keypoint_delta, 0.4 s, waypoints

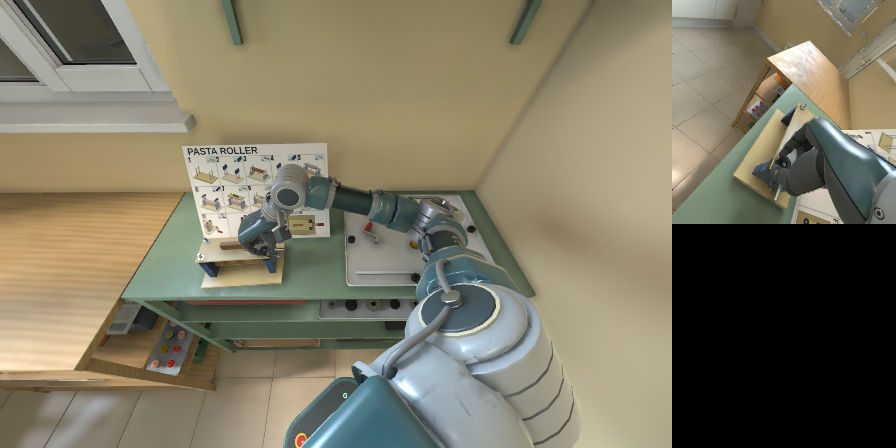R -189 497 320, 2 100 0, -99 2 -12, 5, tips 19 34 123, 16 61 125, 6 45 63, -10 43 56, -22 42 50. Base. Head -39 50. Camera 619, 0 77 64, 100 0 0

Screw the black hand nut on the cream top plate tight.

R500499503496501494505501508t501538479i509460475m500500500r500499500l500500500 B500500500
